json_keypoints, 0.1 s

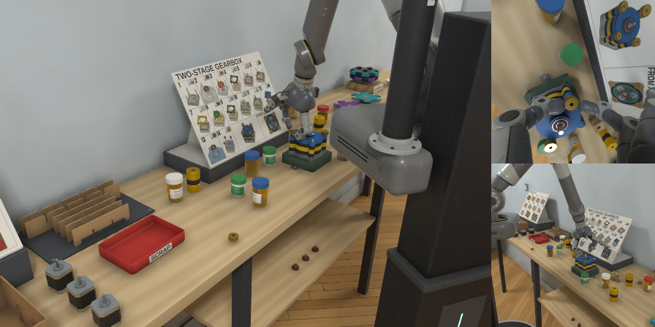R 566 63 111, 25 2 -97, 96 14 25, 25, tips 0 -25 158, 30 125 157, 0 23 160, -30 124 157. Base. Camera -662 644 647, 85 -29 -44, -32 -95 1
{"arm": {"points": [536.7, 60.5, 227.0, 544.9, 60.2, 105.2, 587.6, 66.3, 116.2], "thumb": [0.0, -25.1, 157.7], "index": [30.3, 124.7, 157.0], "middle": [0.0, 22.8, 160.1], "ring": [-30.3, 124.5, 157.1]}, "base": [0.0, 0.0, 0.000]}

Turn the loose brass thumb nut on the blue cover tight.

{"arm": {"points": [539.1, 49.5, 226.9, 546.7, 53.0, 105.2, 585.4, 70.6, 116.0], "thumb": [0.0, -24.2, 157.2], "index": [30.3, 124.9, 157.3], "middle": [0.0, 23.3, 160.0], "ring": [-30.3, 124.1, 156.9]}}
